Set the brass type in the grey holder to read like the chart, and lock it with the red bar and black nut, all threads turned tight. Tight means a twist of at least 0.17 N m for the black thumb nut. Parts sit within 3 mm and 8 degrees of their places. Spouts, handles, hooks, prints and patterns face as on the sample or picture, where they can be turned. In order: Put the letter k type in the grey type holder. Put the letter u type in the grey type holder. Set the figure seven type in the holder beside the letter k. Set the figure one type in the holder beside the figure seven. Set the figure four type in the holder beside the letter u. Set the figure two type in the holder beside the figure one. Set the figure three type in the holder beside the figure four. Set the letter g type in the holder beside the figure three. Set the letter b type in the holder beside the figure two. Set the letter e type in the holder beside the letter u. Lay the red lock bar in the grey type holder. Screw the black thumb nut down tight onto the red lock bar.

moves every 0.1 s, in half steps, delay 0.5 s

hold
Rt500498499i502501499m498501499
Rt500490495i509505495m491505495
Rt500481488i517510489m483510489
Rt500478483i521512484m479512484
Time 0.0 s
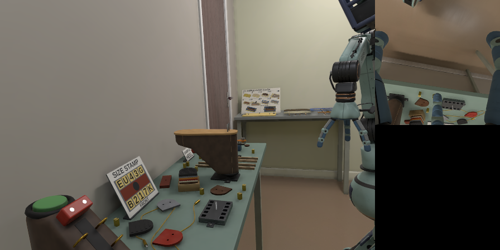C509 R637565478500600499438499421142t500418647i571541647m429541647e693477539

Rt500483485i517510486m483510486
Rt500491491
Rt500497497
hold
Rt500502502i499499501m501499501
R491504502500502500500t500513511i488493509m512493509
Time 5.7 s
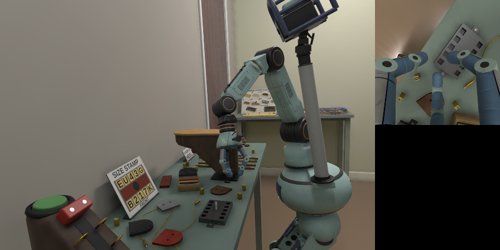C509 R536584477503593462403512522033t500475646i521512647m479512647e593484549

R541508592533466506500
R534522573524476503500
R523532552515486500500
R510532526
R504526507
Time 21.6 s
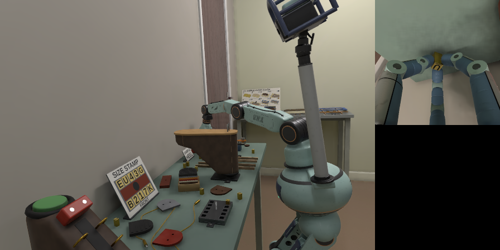C509 R521613723484597517404488475012t500486646i514507647m489507647e578550639

R507392429499494498500
R500402414499492498500
R495410405497492499500
R492418396497490499500
R491428392497488499500
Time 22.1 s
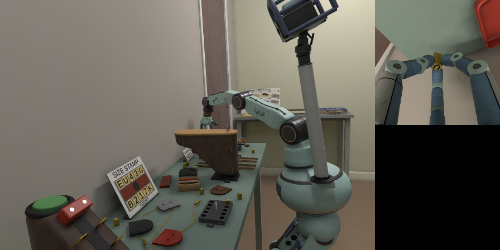C509 R523596718483597517404488474012t500486646i513507646m489506646e579535635

R488432388497486499500
R487430387497484499500
R486432389499484496500
R487432391499484496500
R485434387497486499500
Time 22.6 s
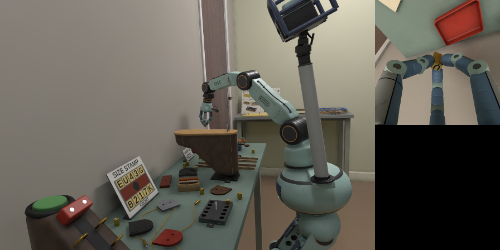C509 R523571693482597516407489466012t500486646i513507646m489506646e584506615

R487436387497486499500
R489442384497484499500
R487448380497484499500
R487456378497486499500
R488464374497486499500
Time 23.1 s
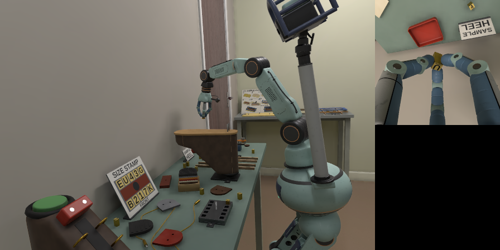C509 R520553662482597513412490453012t500486646i513507646m489506646e591490594

R488474369498484501500
R488482369498484501500
R490488369498484501500
R490496367497484499500
R490500367497486499500
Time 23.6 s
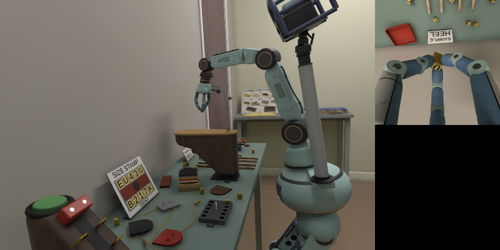C509 R517539629481598510419490442012t500486646i513507646m489506646e600481577

R490502367498486501500
R490506367498484501500
R490512367496484501500
R489522371496484501500
R489528371498484501500
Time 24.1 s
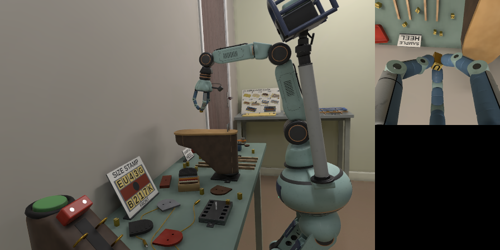C509 R515535594480598507428490431012t500486646i513507646m489506646e610478567

R491538371498484501500
R491546373498484501500m511494494
R492552375498486501500
R491558377498486501500
R491564379498484501500
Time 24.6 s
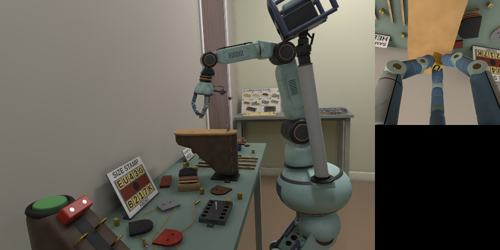C509 R513539559479598504438490422012t500486646i513507646m489506646e613477566

R491566379498484501500
R491564383498486501500
R491564385498486501500
R492566383497486503500
R492566383497488503500
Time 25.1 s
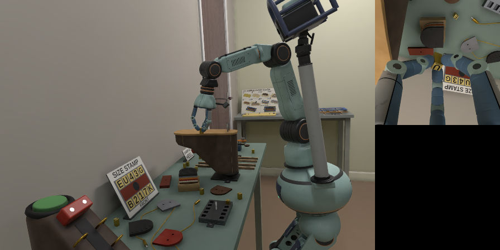C509 R512552525478598501449490414012t500486646i513507646m489506646e605479561

R493574385498490501500
R491584392498492501500
R492594408498494501500
R495602424498496501500
R498606446498496501500
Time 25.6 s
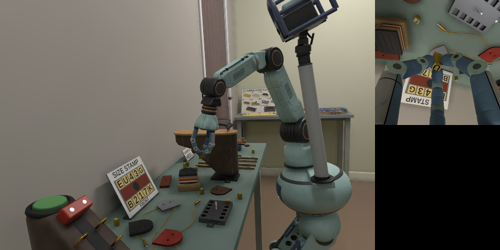C509 R510569494477597498461489409012t500486646i513507646m489506646e591485548

R498596467
R498572486
R499544496
R500520500
hold
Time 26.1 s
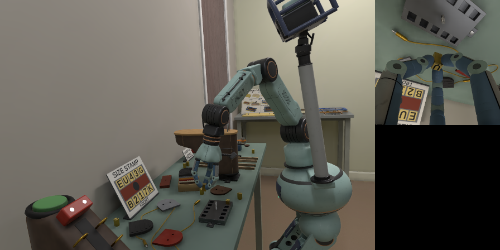C509 R509593469477597497467489406012t500486646i513507646m489506646e579497530

Rt501510495i487494493
hold
R498502501500502500500
R496504501500512492500
R496506501497520484500
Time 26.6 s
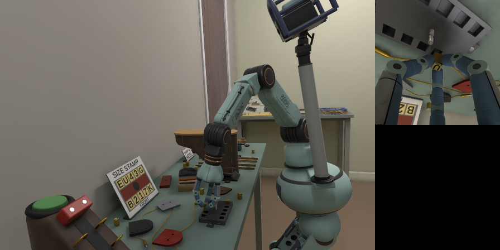C509 R508607466477597496467488406012t500486646i513507646m489506646e574503524

R498506501498514488500
R500506500
R500506500
R500506500
R500506500
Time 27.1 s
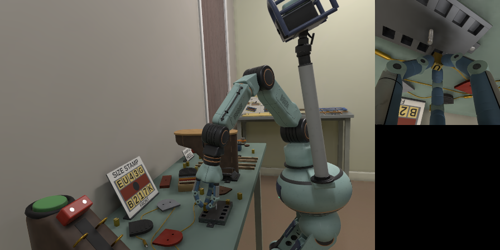C509 R508607466481598497461489408012t500486646i513507646m489506646e573504523

R500506500
R500506500
R500506500
hold
hold
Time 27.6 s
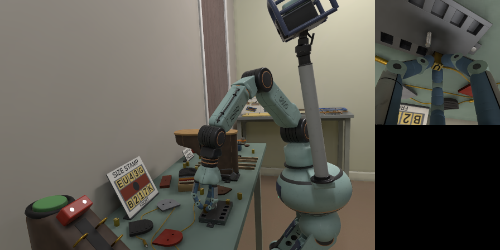C509 R508609466484599497457490410012t500486646i513507646m489506646e571506523

hold
Rt501505498i493497497m505497498
R500498500t500501500i499500500m501500500
Rt500498500i502501500m498501500
R500494500t500496500i503502500m497502500
R500484500t500490499i507504499m491505499
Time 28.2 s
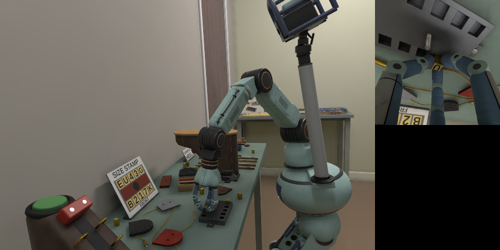C509 R508610466484599497457490410012t500486646i513507646m489506646e571507522

R501466502t500492500
R498434507500502500500
R497406518i501501500m498501500
R494392535499504498500
R492390553499506496500
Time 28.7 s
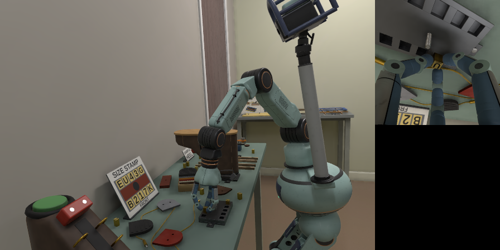C509 R508609466484599497457490410019t500483646i516509647m486508647e571507522

R490392568499508496500
R489400579501508497500
R487410586501510497500
R487412592501512496500
R486420597501512496500
